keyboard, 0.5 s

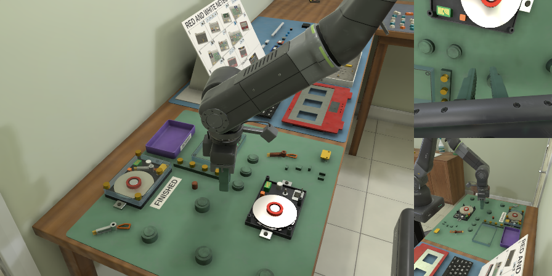R 30 547 587, 0 100 1, -16 1 -99, 21. Base. Camera 616, -1 59 81, 100 2 0

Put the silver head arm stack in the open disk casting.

> a105 s32 q11
